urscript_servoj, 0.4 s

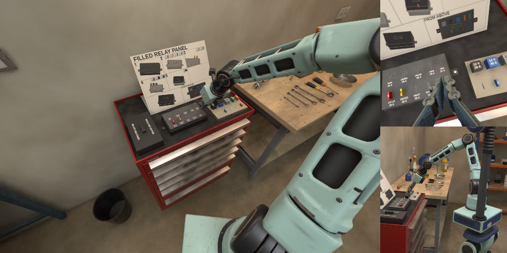R joints 42 37 63 115 125 -25 20, 572 135 103, 43 27 -86, 55 -83 1, 3. Torso joints 435. Camera -3 142 609, 65 6 -76, 9 -100 0
servoj([0.7351, 0.6459, 1.1081, 2.0146, 2.1873, -0.4306, 0.3545])
rq_move(249)
set_torso([0.435])

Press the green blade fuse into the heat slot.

servoj([0.5143, 0.5579, 1.0025, 2.0727, 2.1227, -0.3650, 0.5933])
rq_move(255)
